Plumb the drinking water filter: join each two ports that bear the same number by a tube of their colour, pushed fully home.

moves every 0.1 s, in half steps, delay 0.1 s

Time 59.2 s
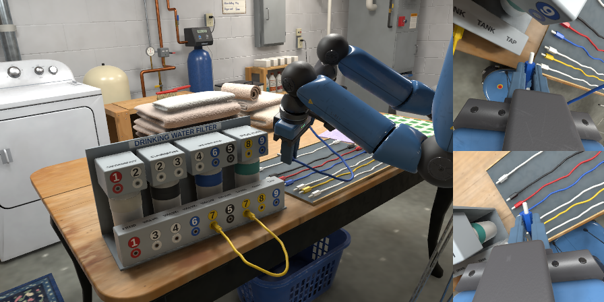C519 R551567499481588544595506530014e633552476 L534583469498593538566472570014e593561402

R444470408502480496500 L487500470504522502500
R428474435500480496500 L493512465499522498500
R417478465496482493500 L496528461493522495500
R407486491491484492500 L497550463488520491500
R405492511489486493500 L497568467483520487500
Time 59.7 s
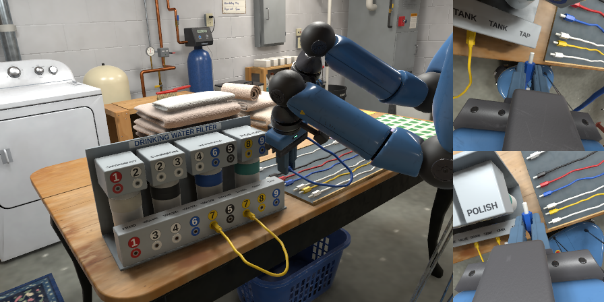C519 R530560483479590539589501547014e615541470 L532589459509593535578472556014e592560402

R418500518489488493500 L497574471483518487500
R437502516489492493500 L499566478488512491500
R461500509493496495500 L499544487493506495500
R481500504 L500522493496504498500
R494500501498498501500 L502508496
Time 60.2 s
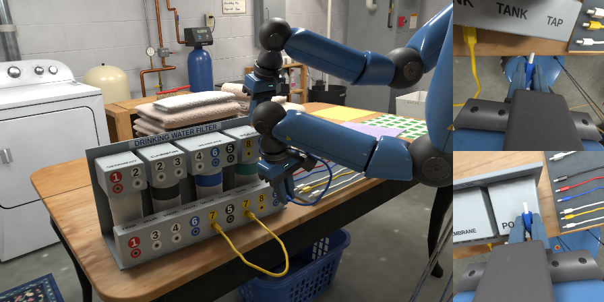C519 R515561486482593531585500552014e603528473 L531604454520595524581470550014e589560403

hold
R501498502
hold
L500502500
R501506502 L501514506
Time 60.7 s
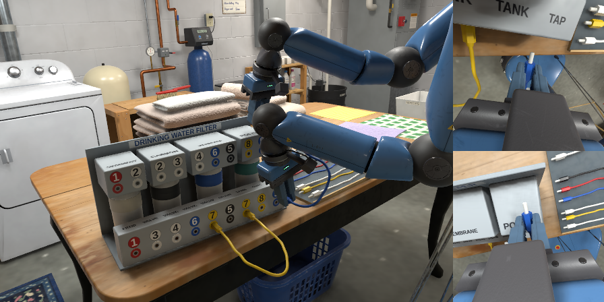C519 R515561486481594530585500553014e603528473 L531604454520595524581471550014e590560403

R501514502500502500500 L505530513
R502520503 L507538517
R502520503 L506538518
R501516502 L499524519
R502508499 L492506518
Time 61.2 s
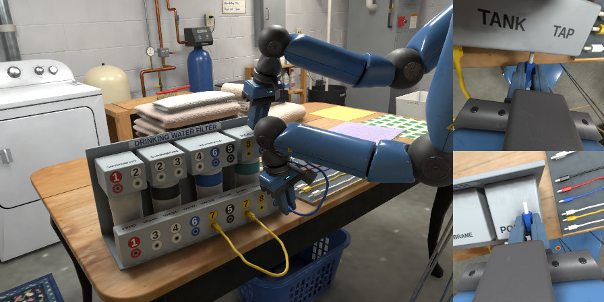C519 R515565487481594530585500552014e604529473 L532613458520595523581470550014e590560403

R502502499500502500500 L489498518
R500500500 L489500518
L488498519501502502500
L486498520502500503500
L490498515
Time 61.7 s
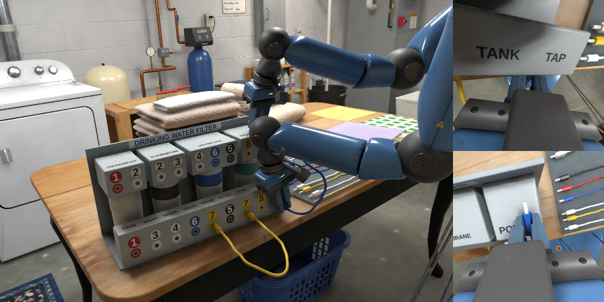C519 R516565487482594530586500551014e604530473 L530613462520595523582471549014e586559406

hold
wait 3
R498502504
hold
hold
hold
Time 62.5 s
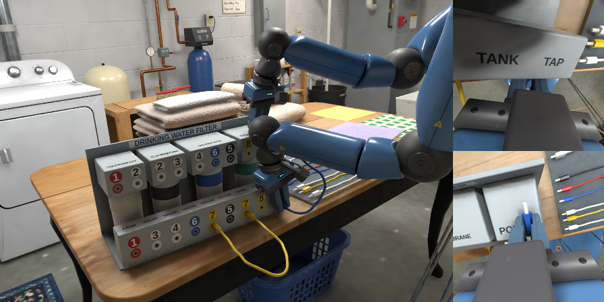C519 R515566487482594530586500551014e604529473 L530613463520595523582471550014e585559406

R502512499499500498500 L489496513504500502500
R503522498 L485496518
R502518499 L482494524505498504500
L478494529507498505500
R503520498
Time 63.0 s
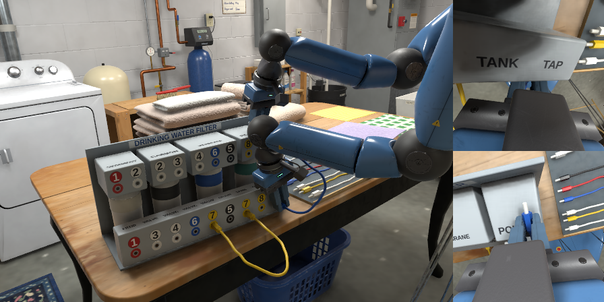C519 R516566487481593531586500551014e604530473 L529613464520595523582471550014e584559408

hold
R503520498
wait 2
L481494523
hold
L486496515505498504500
L492496507502500503500
L500498500501500502500
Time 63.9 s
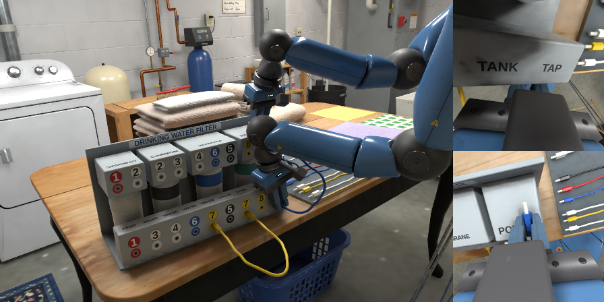C519 R516566487481593531586500551014e604530473 L529613464520595523582471549014e584559408

R503520501498500497500 L504500495500500500500
L506500494
hold
hold
R504504502 L502500499498502497510
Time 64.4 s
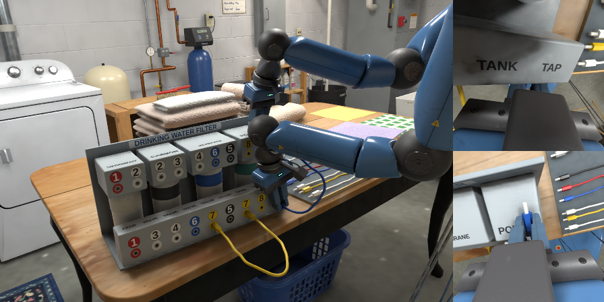C519 R516566487482594530586500551014e604530473 L529613464519595523582471550014e585559407

R503490501 L501500502498502497508
R501488502
R500492500 L500502500
hold
R502498499 L500498500
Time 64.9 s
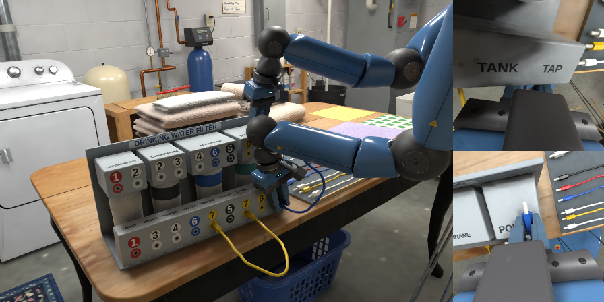C519 R516565487483594530586499551014e604529473 L529613464521595522582471549022e584559407

R507496489 L499486494
R515494475 L495470487501498502500
R527492459498500501500 L482446481507496508500
R537492448496500505500 L466420478513496515500
R543502454490500510500 L450400481519494524500
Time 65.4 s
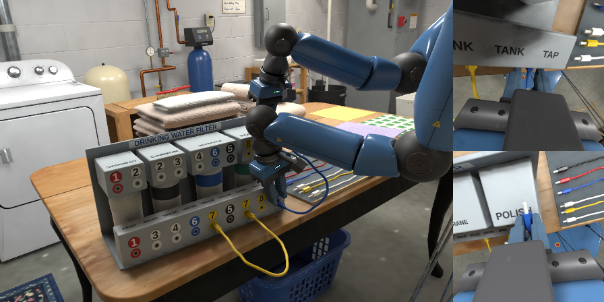C519 R521563479481594529586502551014e608534470 L524602460514595528582473550022e585559406

R545514467484500516500 L435390484522492529500
R546526483480498521500 L428388488523492531500
R543532494475498524500 L424388493521494532500
R537528497478500522500 L421398511508496530500
R528520496482500517500 L422416529494498526500
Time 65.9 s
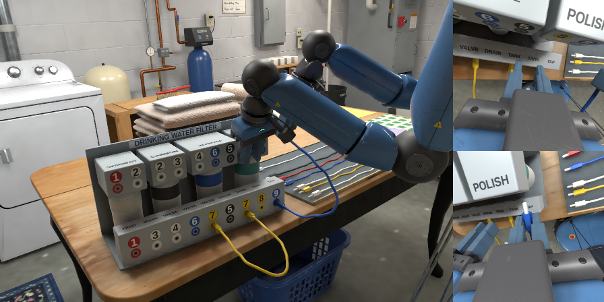C519 R533569474463592511582527549014e627549473 L505572458486589543585489551022e578558406

R517512497490498510500 L430444550484500516500
R506506499496498505500 L440472560479500503500
R500502500498500501500 L458494552483500498500
L474506536489500497500
R502500499 L489508518
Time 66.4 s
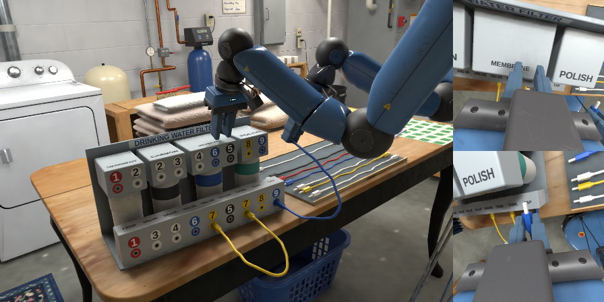C519 R535571473458591506581534548014e633552474 L491565470481593531586500552022e563551418

L499502505
hold
L500500500
hold
hold
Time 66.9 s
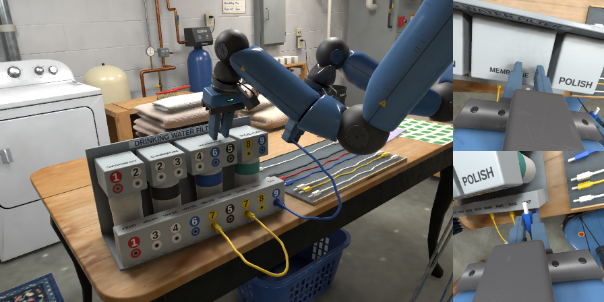C519 R535571473458591506581534548014e633552474 L491565472481594530586500552022e562550420

hold
hold
R501498497 L501498497
R502498496
hold
hold
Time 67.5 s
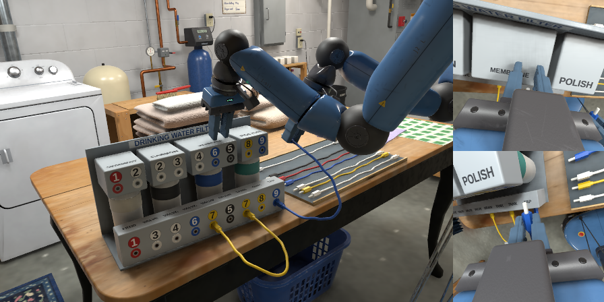C519 R536571473458591506581534548014e633552474 L490565472481594530586500552022e562550419

hold
R486510496495498499500
R473522493490496494500
R459534489485494490500
R453540486482492489500
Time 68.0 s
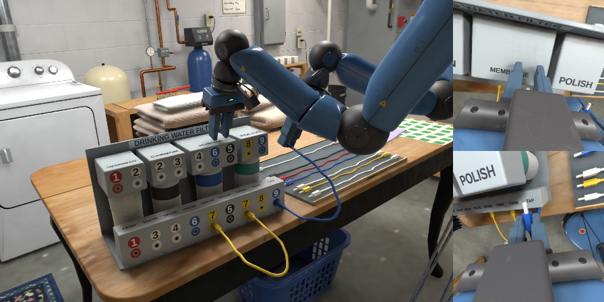C519 R532575472461592501581534548014e630550475 L491565472481594530586500552022e562550419

R464528491486494492500
R480514498492496498500
R489504504
R491500512
R491498517
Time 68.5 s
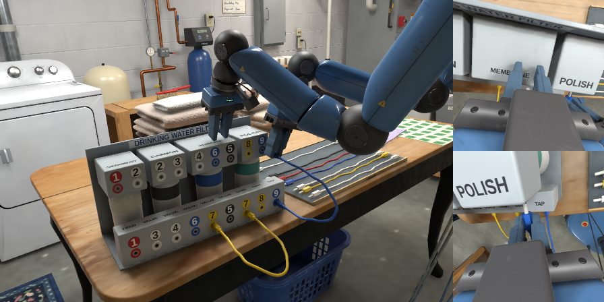C519 R524580471465593491580534549014e622545477 L491565472481594530586500552022e562550419

R489498520
R489500520
R489500518
R492498514503502501500
hold
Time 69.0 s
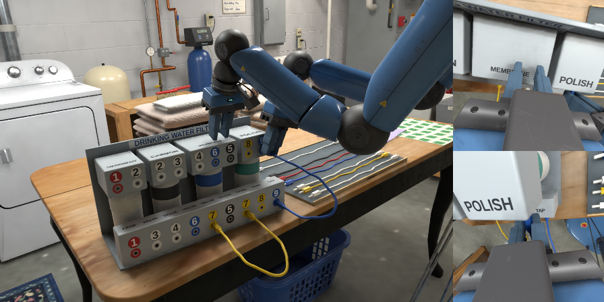C519 R522580474466594490580534549014e620544478 L491565471481593530586500552022e562550419

hold
R493500511
hold
hold
hold
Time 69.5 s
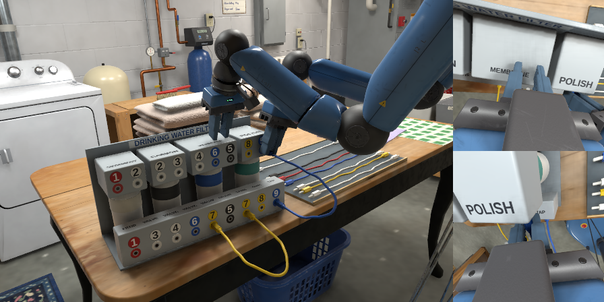C519 R522580475466594491580534549014e619544479 L491565472481594530586500552022e562550419

R490498515 L503516498499500498500
R487498521502502503500 L504528495498500497500
R484498528 L501522497
R480498533505504504500
R480498533
